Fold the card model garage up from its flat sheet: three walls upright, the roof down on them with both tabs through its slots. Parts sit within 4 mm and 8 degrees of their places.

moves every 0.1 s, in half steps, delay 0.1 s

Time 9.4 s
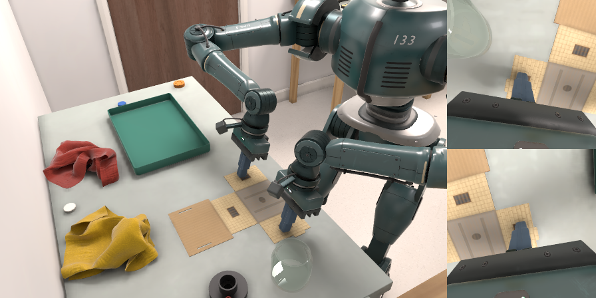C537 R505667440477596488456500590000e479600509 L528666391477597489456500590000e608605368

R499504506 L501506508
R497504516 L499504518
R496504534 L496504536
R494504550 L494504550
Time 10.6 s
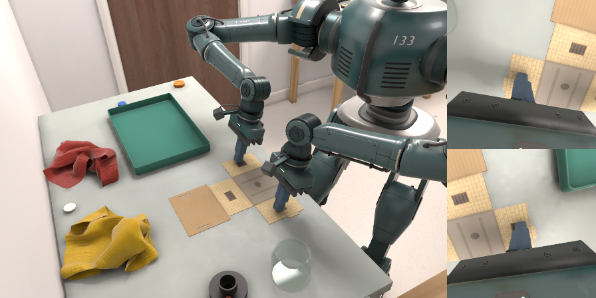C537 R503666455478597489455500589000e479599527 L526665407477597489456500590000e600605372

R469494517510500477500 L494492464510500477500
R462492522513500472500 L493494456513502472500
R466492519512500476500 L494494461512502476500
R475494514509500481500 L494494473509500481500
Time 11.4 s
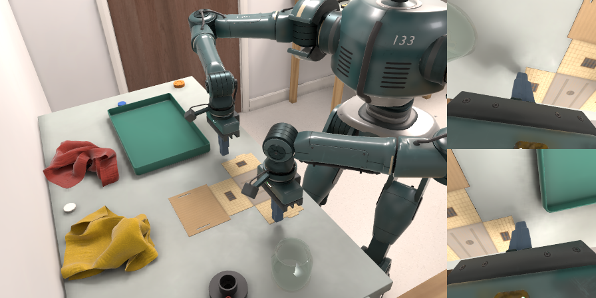C537 R494664460500600500455500589000e481597534 L524662396500600500456500590000e595603375

hold
hold
R498512498 L503514492
R496522497 L504526487500498500500
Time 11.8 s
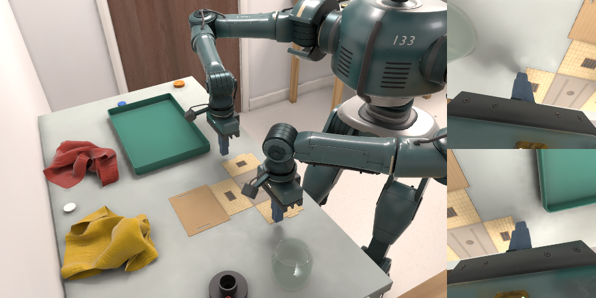C537 R493664460500600500455500589000e480597534 L524663396500600500456500590000e595604375

R496526497 L504530488
R498522500 L501522496
R500512500 L500512500
R500506500
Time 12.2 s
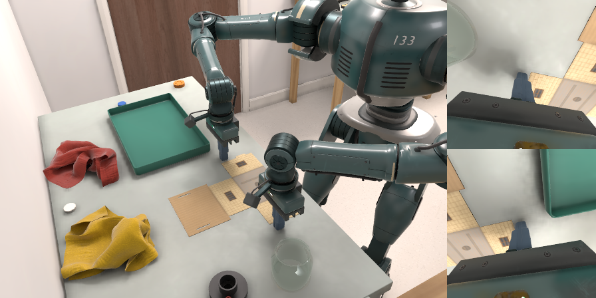C537 R493668459500600500455500589000e480599533 L525667394500600500455500589000e596605375

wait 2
R500504500 L500506500
R500502498 L498504502
R503502492 L497502508
R506502487 L494502513
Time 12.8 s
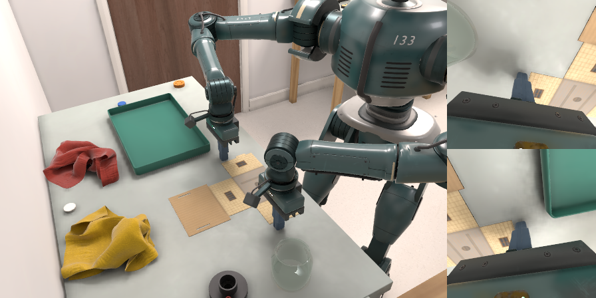C537 R493668459500600500455500590000e480599532 L525667395500600500455500589000e596605375

L494502511
R503502494500498500500
hold
hold
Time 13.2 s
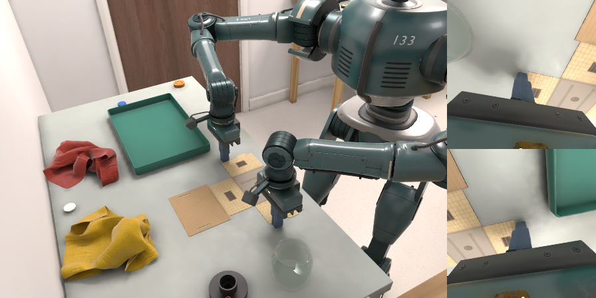C537 R494668458500600500455500589000e480599531 L524667396500600500455500589000e595605375

R501502496 L497502504
L497502506
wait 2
R501498496
R500492498
R501482496
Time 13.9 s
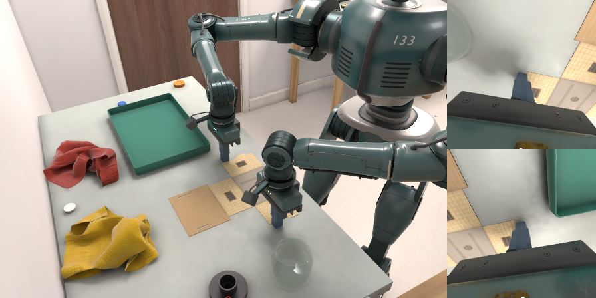C537 R494668458500600501455499589000e480599531 L524667396500600499455501589000e595605375

R503478494
R503476492492500497500e501484506
R506474491487500494500e503484517
R506474487483500491500e506492523
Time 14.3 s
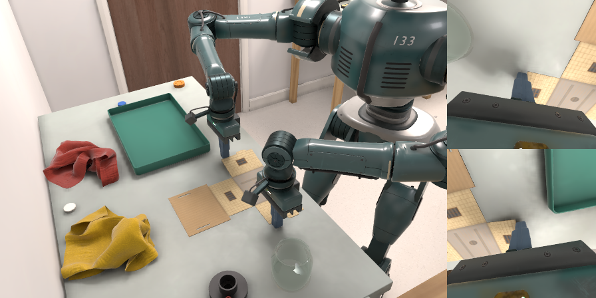C537 R494663457501600498455502589000e480597531 L524667396500600499455501589000e595605375

R507476485479500490500e509500532
R509480481479500490500
R510484479481500491500
R513488474483500491500
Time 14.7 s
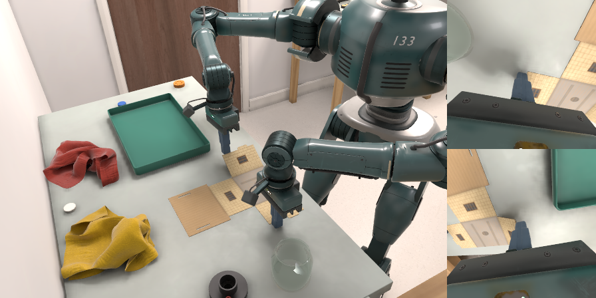C537 R495658455507599485456516588000e481596537 L524667396500600499455501589000e595605375

R515492470485500491500
R515494470
R515492470494500499500
R514492468490500496500
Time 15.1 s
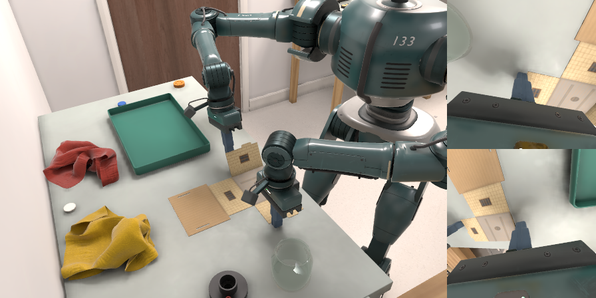C537 R499656448512597477457526586000e481596535 L524667396500600500455500589000e595605375

R515494468483500491500
R516502466480500488500
R518510463477500490500
R518520463475500490500
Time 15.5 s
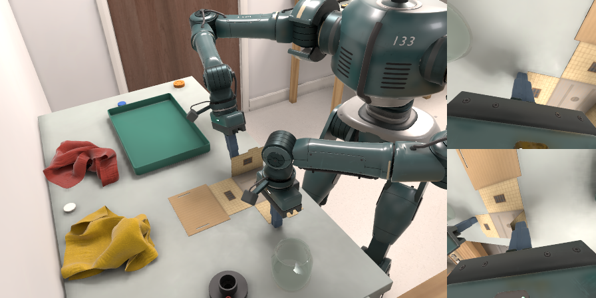C537 R503656440518591464459541582000e481598535 L524667396500600500455500589000e595605375

R516526466476500488500
R511530473480500488500
R509530481483500491500
R506526489488500496500
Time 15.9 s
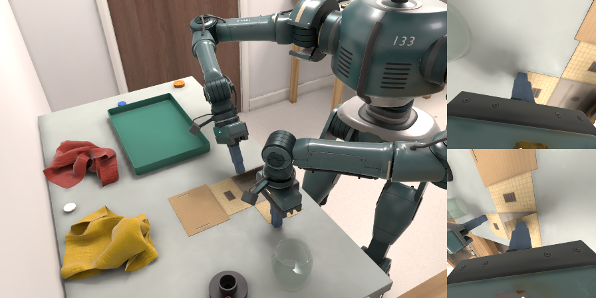C537 R505661435525584452462554575000e481602535 L524667396500600500455500589000e595605375

R503520494
R503520496500500500500
R502520498
R500514500 L499502504
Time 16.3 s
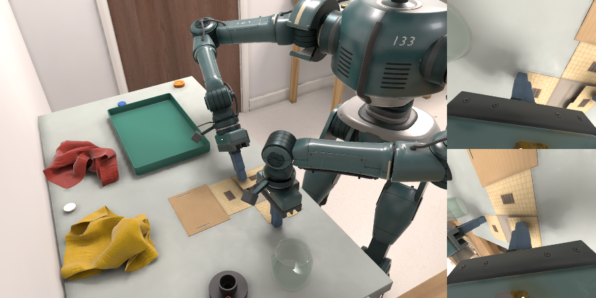C537 R506665433526582448463558573000e481604535 L524667396500600500455500589000e595605375

R500512500 L497502506
hold
hold
L500496502
L500490500
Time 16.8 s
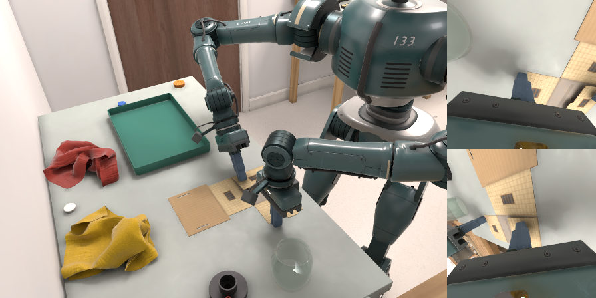C537 R506666433526582448463558573000e481604535 L524667396500600499455500589000e595605376

L500484502
L497480504502500500500
L497478506506500503500
L495476507512500504500
